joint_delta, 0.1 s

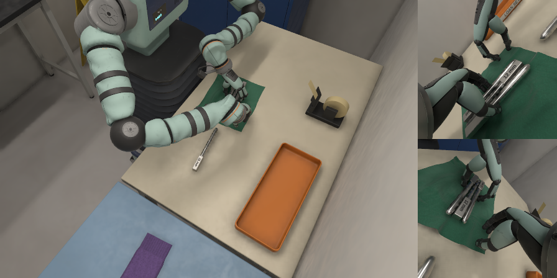R joints 53 50 -65 102 95 -55 -13, 426 -86 15, 0 0 -100, 15 99 0, 24, tips 13 22 105, 18 58 106, 3 58 106. L joints 47 22 -73 118 55 -129 136, 351 0 15, 0 0 -100, -100 -3 0, 41, tips 13 -12 104, 18 -66 105, 3 -66 105. Torso joints 270. Base. Camera 659 -655 883, -28 44 -85, 85 53 -1

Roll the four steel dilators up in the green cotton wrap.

R506537510552473504574507t499496500i500502500m500505500 L499498501503502494502513t500506500i500493500m500491500
